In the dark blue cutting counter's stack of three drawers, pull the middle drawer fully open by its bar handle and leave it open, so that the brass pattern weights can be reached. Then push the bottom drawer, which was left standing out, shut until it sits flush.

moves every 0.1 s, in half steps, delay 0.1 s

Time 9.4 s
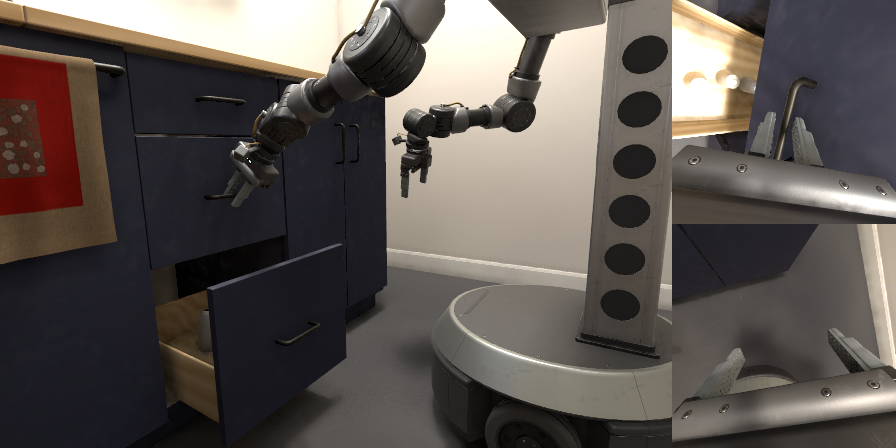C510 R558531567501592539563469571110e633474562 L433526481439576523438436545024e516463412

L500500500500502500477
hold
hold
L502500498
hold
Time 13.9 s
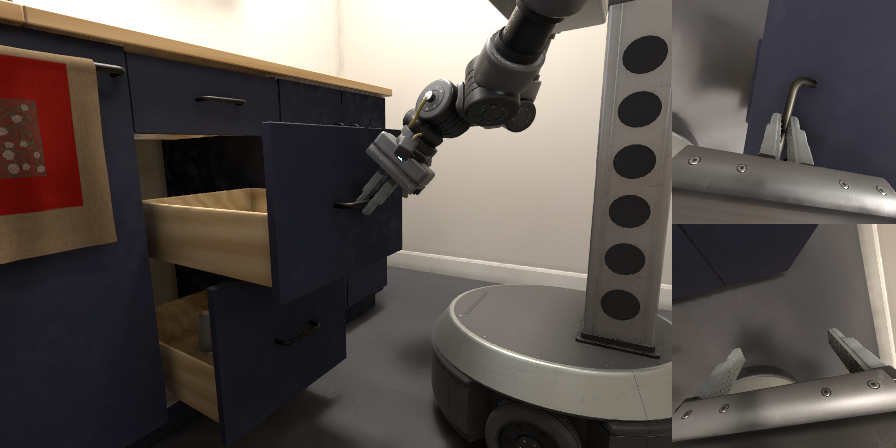C510 R558531567501592539563469571110e633474562 L507526427439575525438435544010e560446352

hold
hold
L500500500500500500514
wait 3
L502498500
L517482487498500500500
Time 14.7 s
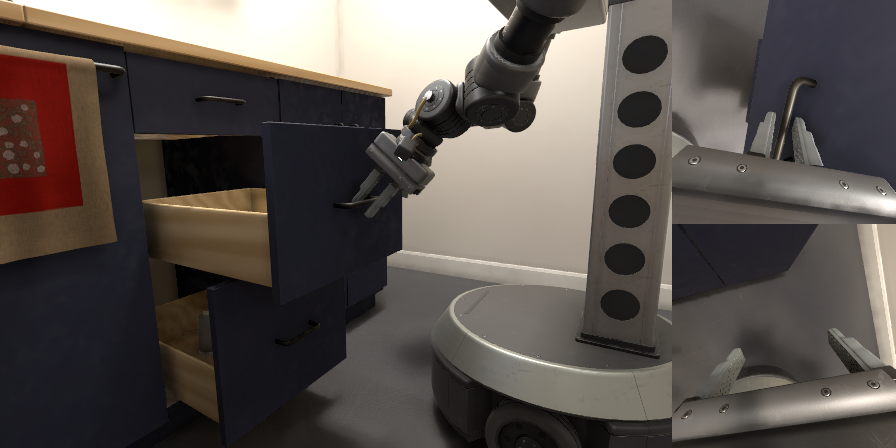C510 R558531567501592539563469571110e633474562 L507526427439575525438435544024e560446352

L534466472
L540468464507502510500
L530480462515502519500
L510490465517502521500
L490494473515502517500
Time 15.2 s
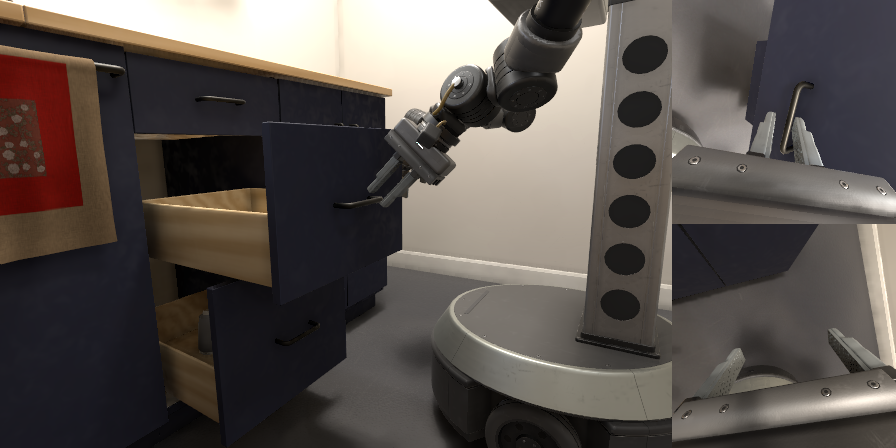C510 R558531567501592539563469571110e633474562 L514520419433568529444428541024e567438346

L487498485509502512500
L494500494
hold
hold
hold
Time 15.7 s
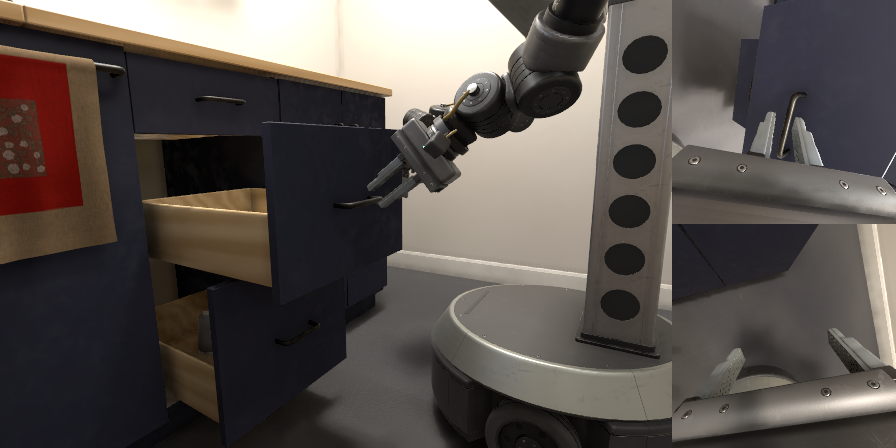C510 R558531567501592539563469571110e633474562 L512519416429562534450422537024e566437345

R500506500 L500504500
R500512500e500512500 L500512500e498512500
R500518500e500522500 L500520500e496520498
R500524500e500530500 L500526500e498526498
R500532500e500534500 L500530500e500530498
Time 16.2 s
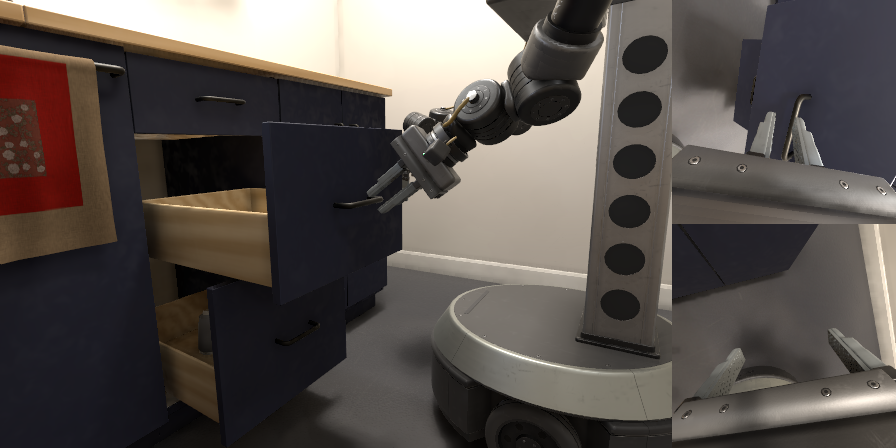C510 R558534567501592539563469571110e633476562 L512523416429562534450422537024e566439346

R500538500e500540500 L500536500e500538498
R500544500e500544500 L500544500e500544500
R500548500e500542500 L500548500e502546502
R500554500e498542502 L500554500e502550504
R500550500e498542502 L500550500e500546502
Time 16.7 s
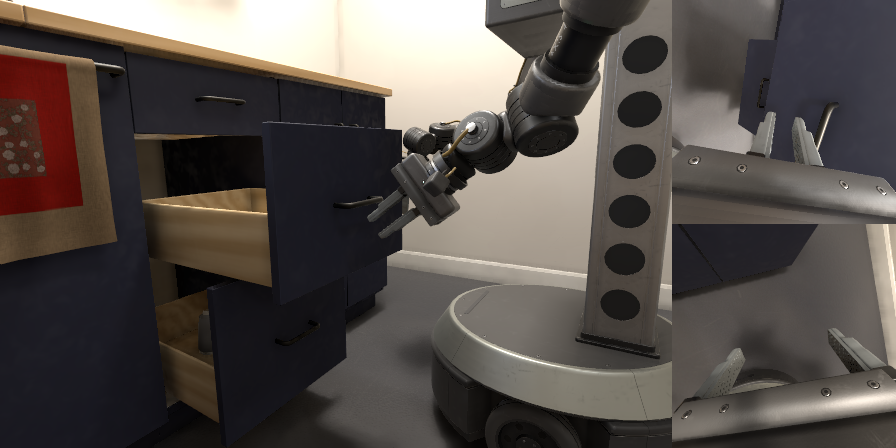C510 R558546567501592539563469571110e633487562 L512534416429562534450422537024e566450346

R500544500e500542500 L502544500e500544500
R500540500e500542500 L502540500e500540498
R500540500e500542500 L500540500e500540500
R500542500e500542500 L500542500e500542500
R500540500e500542500 L500540500e500540500
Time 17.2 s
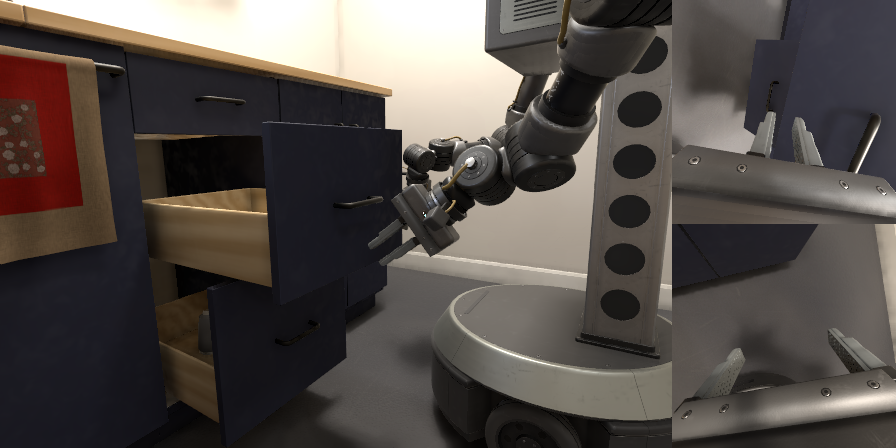C510 R558559567501592539563469571110e632500562 L512547416429562534450422537024e567464346

R500542500e500542500 L500542500e500542500
R500540500e500542500 L500540500e500540500
R500542500e500542500 L500542500e500542500
R500542500e500542500 L500542500e500542500
R500540500e500542500 L500540500e500542500
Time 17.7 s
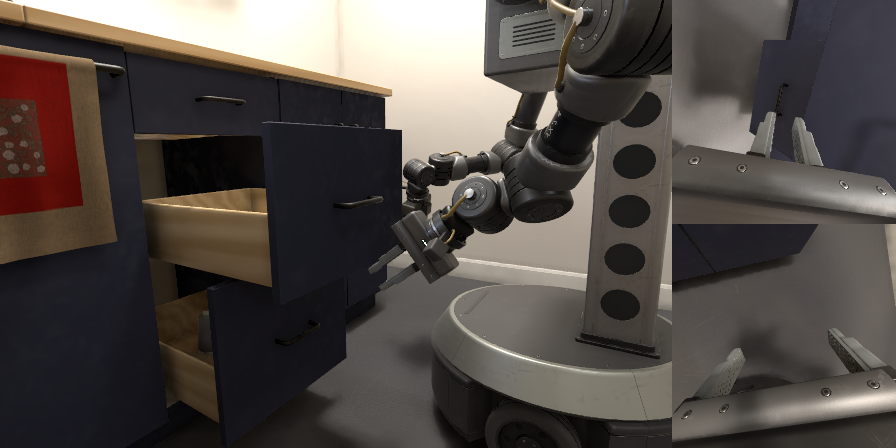C510 R558569567501592539563469571110e632509562 L512557416429562534450422537024e567472346

R500538500e500542500 L500538500e500540498
R500542500e500542500 L500542500e500542500
R500544500e500542500 L500544500e500544500
R500544500e500542500 L500544500e500542500
R500540500e500542500 L500540500e500540500
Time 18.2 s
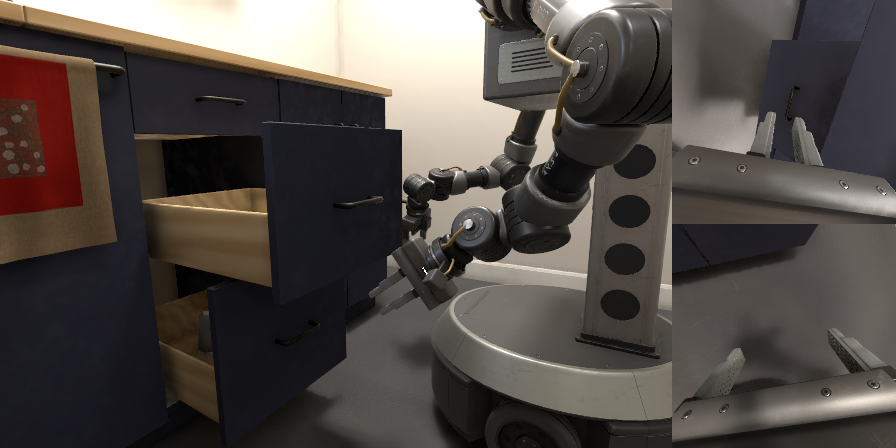C510 R558580567501592539563469571110e632520562 L512568416429562534450422537024e567484346

R500540500e500542500 L500540500e500540500
R500540500e500542500 L500540500e500542500
R500540500e500542500 L500540500e498540500
R500544500e500542500 L500544500e500542500
R500542500e500542500 L500542500e500542500
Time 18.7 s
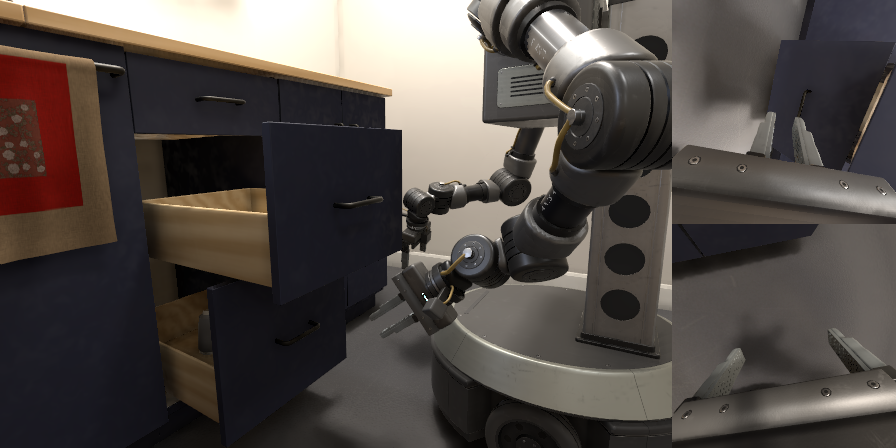C510 R558591567501592539563469571110e632531562 L512579416429562534450422537024e566495346

R500540500e500542500 L500540500e500540500
R500542500e500542500 L502542500e500542500
R500540500e500542500 L500540500e500540500
R500540500e500542500 L500540500e500542500
R500542500e500542500 L500542500e500542500
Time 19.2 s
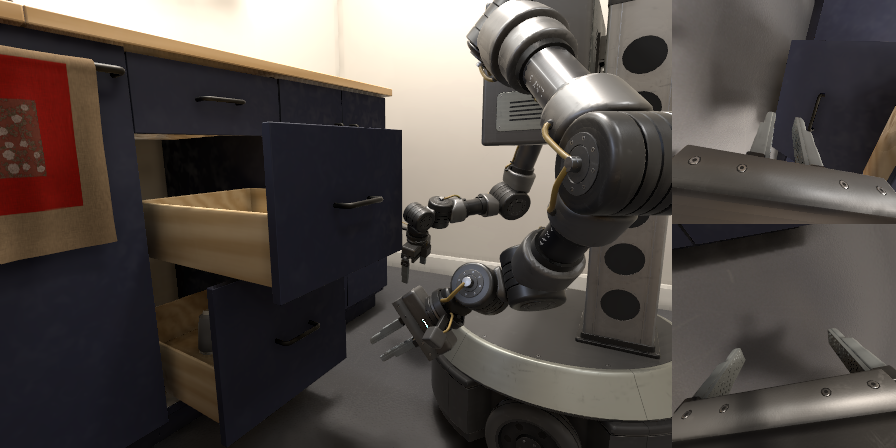C510 R558603567501592539563469571110e632544562 L512591416429562534450422537024e567508346

R500544500e500542500 L500542500e500542500
R500542500e500542500 L500542500e500542500
R500542500e500542500 L500542500e500542500
R500544500e500542500 L500544500e500544500
R500542500e500542500 L500542502e500542500
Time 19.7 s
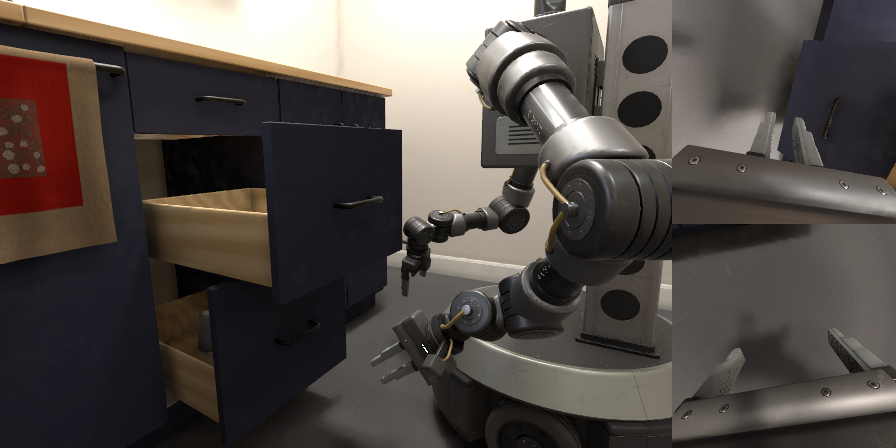C510 R558613567501592539563469571110e632553562 L512601416429562534450422537024e567517346

R500538500e500542500 L500538500e500540500
R500540500e500542500 L500540500e500540500
R500542500e500542500 L500542500e500540500
R500540500e500542500 L500540500e500540500
R500536500e500542500 L500536500e498538498
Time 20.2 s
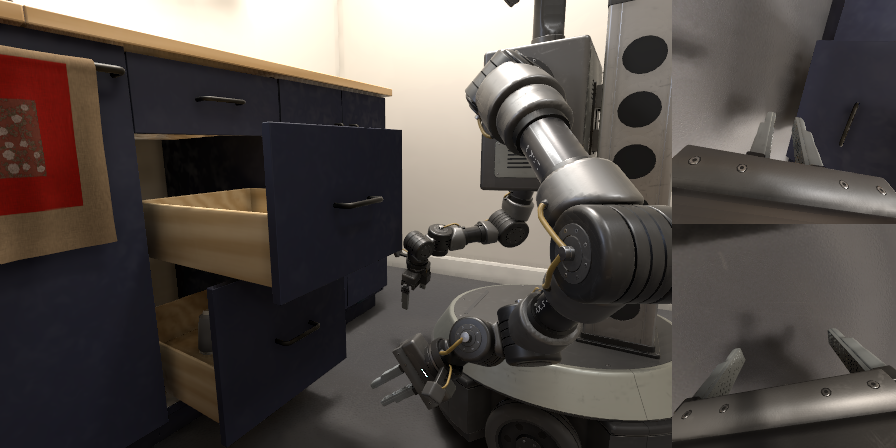C510 R558624567501592539563469571110e632564562 L512613416429562534450422537024e567528346

R500530500e502542498 L500530500e498534496
R500524500e502536498 L500524500e498528496
R500518500e500524498 L500518500e500520498
R500510500e500510500 L500510500e500510500
hold
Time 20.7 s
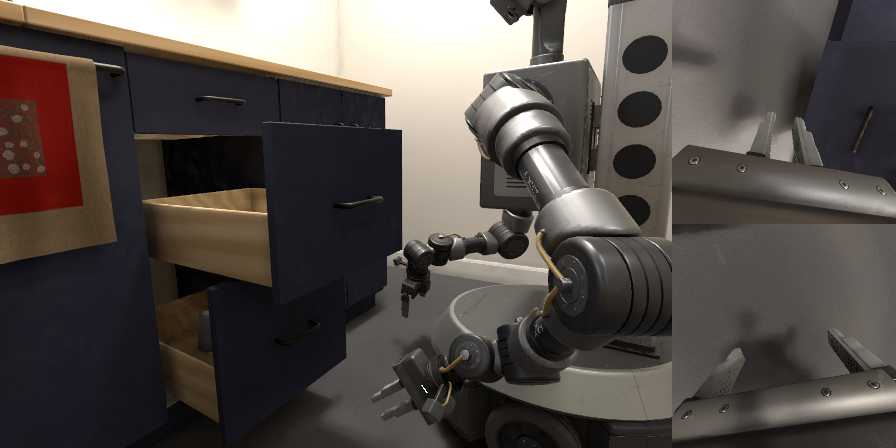C510 R558631567501592539563469571110e633574562 L512619416429562534450422537024e566536345

hold
L481500515506500506476
L462498530513500511500
L442496541517502517500
L431494552521502523500
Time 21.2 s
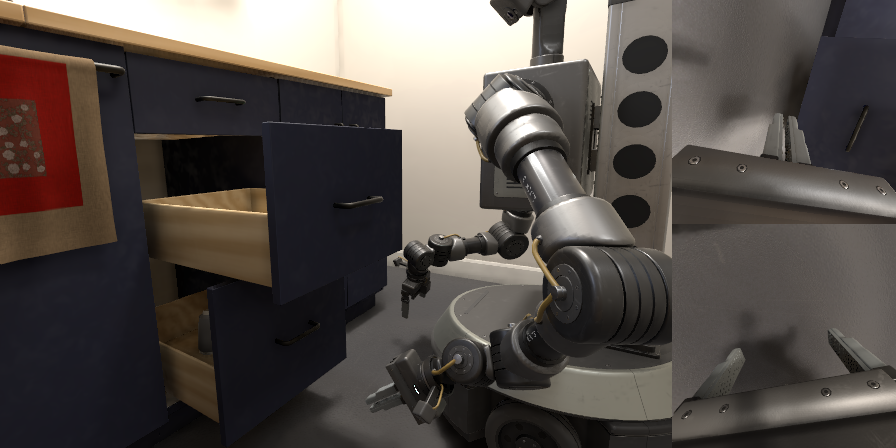C510 R558631567501592539563469571110e633574562 L507619420426556537454417533000e566539347

L423494561523502525500
L422492565523502525500
L422490571524504527500
L422492577524504527500
L426492574521502523500
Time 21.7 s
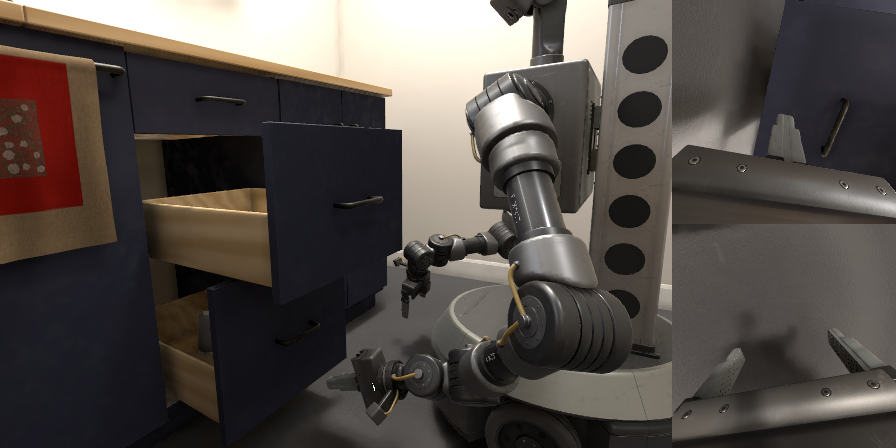C510 R558631567501592539563469571110e633574562 L487617437417528548476404514000e562554359

L430492566517502519500
L439496554509502512500
L446498543
L458500532
L463500526
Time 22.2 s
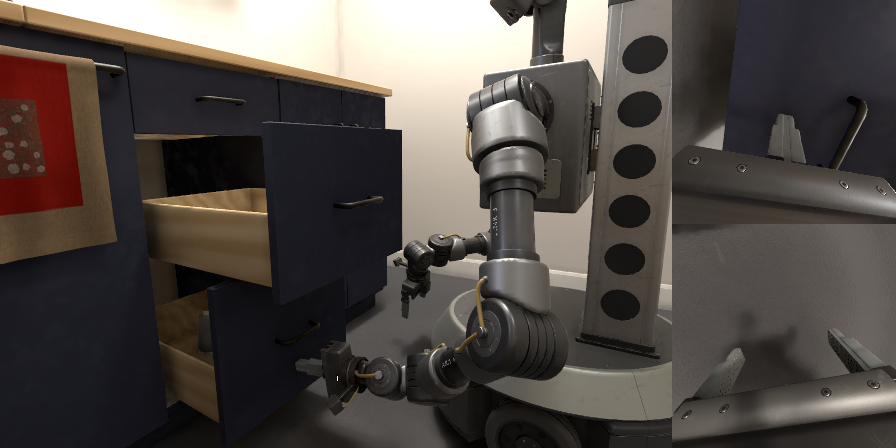C510 R558631567501592539563469571110e633574562 L470615452415513551488401505000e555565376

L460500530
L450498537
L438500544
L429500550
L423500555
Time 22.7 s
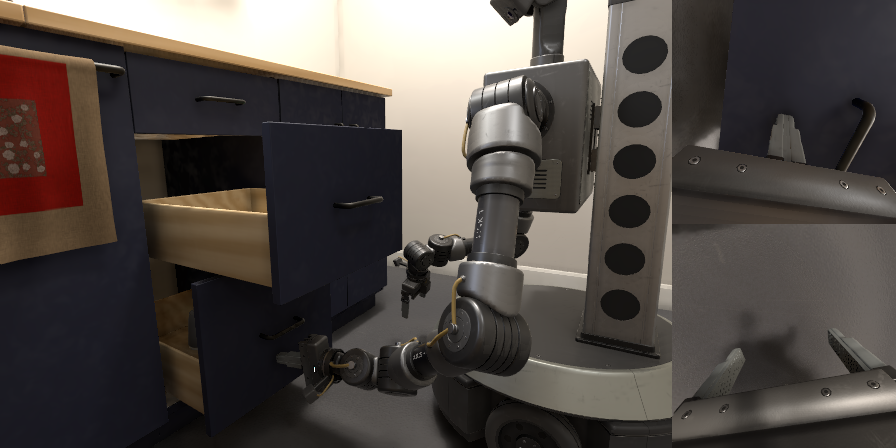C510 R558631567501592539563469571110e633574562 L457616462415513552487401505000e547568384

L425500554
L427500554
L429500552
L439500546
L448498537
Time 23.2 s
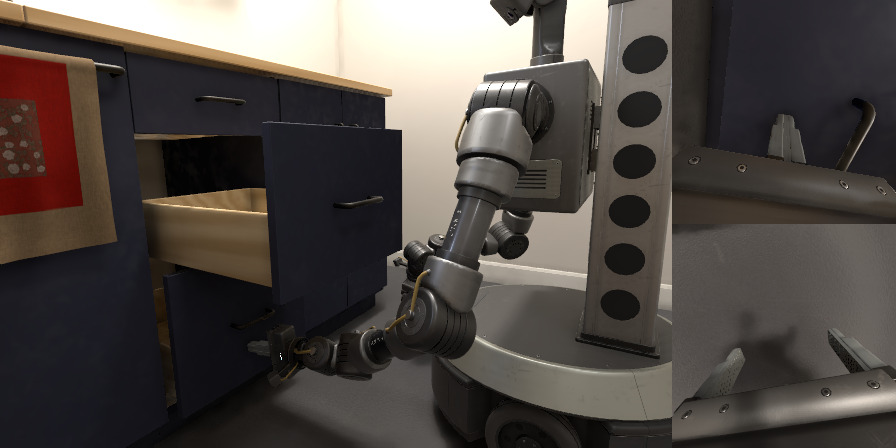C510 R558631567501592539563469571110e633574562 L438616476415513552487401505000e534571401

L462500528
L469500522
L475500517
L479500515
L487498511
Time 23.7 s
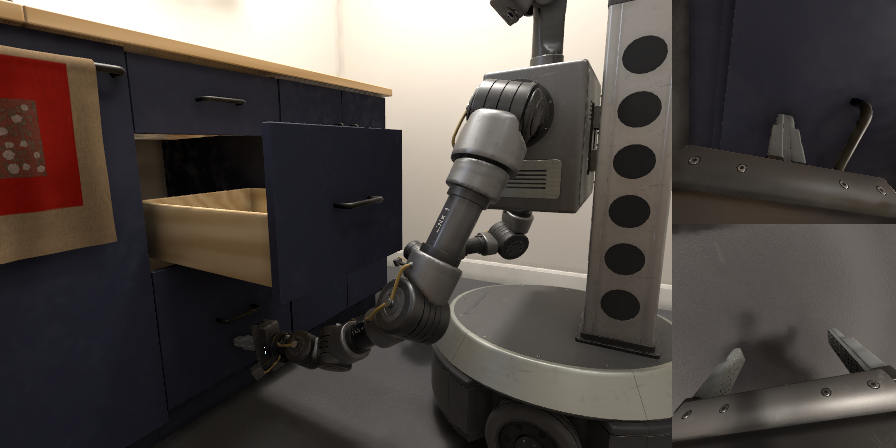C510 R558631567501592539563469571110e633574562 L428616483415513552487401505000e527570412

hold
hold
L513500487
L536500470500498500515
R500500500 L559502449
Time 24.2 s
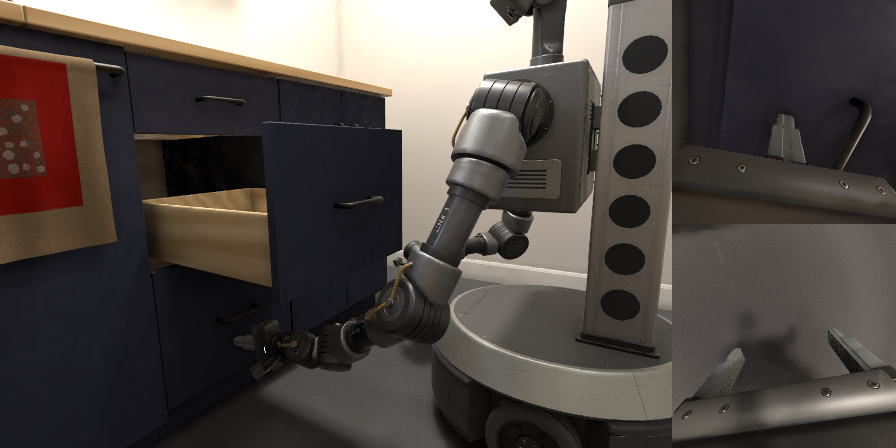C510 R558631567501592539563469571110e633574562 L430616481415513552487401505000e527570412

L570500438500500500538
L574500430e545492411
R500500500 L574500428502500500540
L572500426502500500529
L572498426500500500534
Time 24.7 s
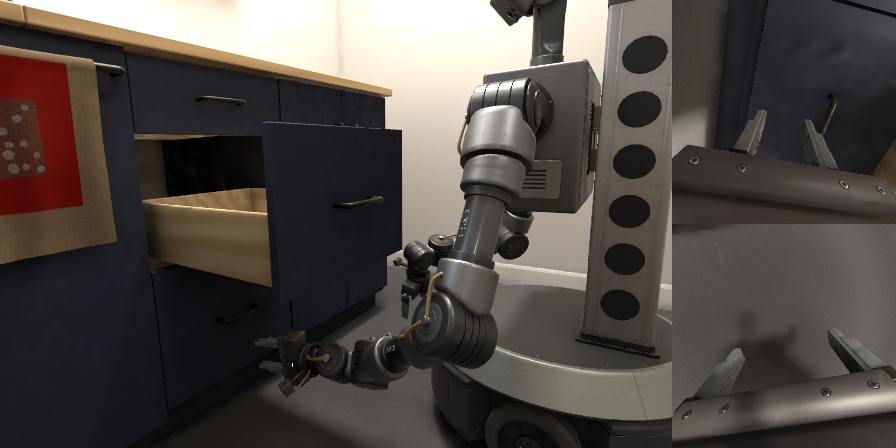C510 R558631567501592539563469571110e633574562 L448616464415514551486401505054e539569392

L572500426
L572500426
L570500426502500502500
L572500426
L572500426
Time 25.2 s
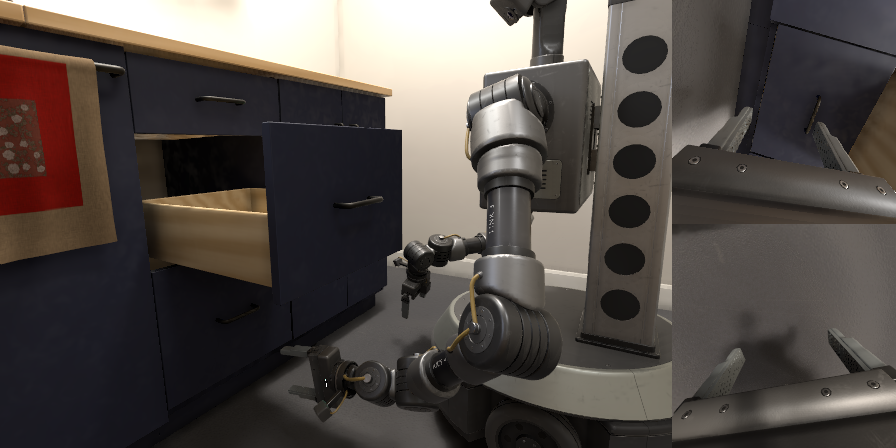C510 R558631567501592539563469571110e633574562 L467616444415514551486401504080e552563374

L570500426
L568500428
L562500434
L551500447
L540500460
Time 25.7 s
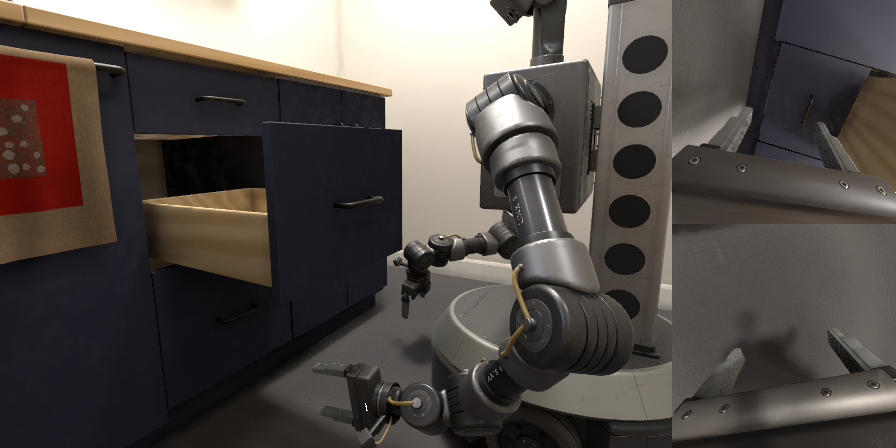C510 R558631567501592539563469571110e633574562 L485616426415514551487401504080e564555361

L521500479
hold
L500500500
hold
hold
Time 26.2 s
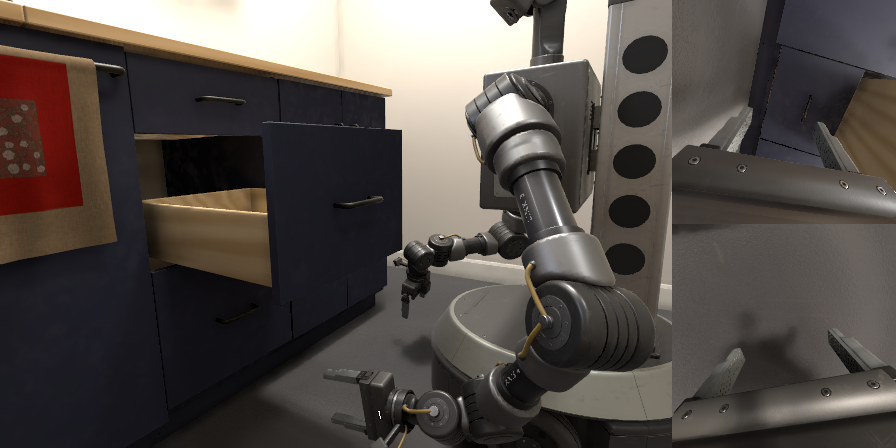C510 R558631567501592539563469571110e633574562 L489615422415513551487401504080e568553358

hold
hold
hold
hold
hold
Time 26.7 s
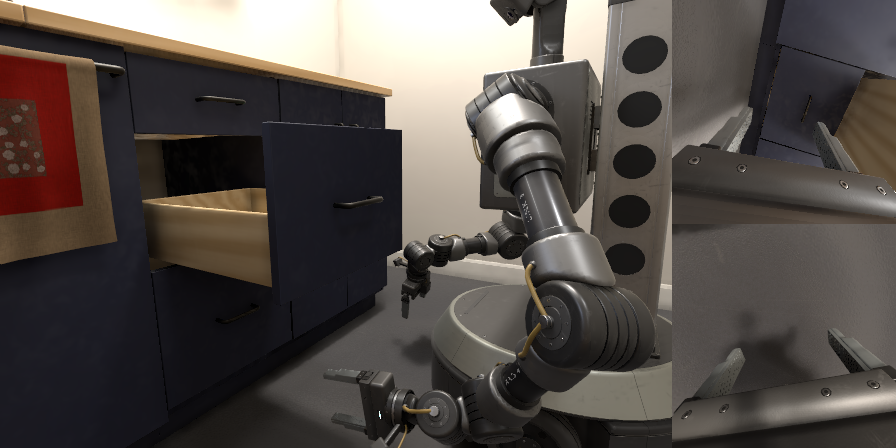C510 R558631567501592539563469571110e633574562 L489616422415513551487401504080e568553358

done
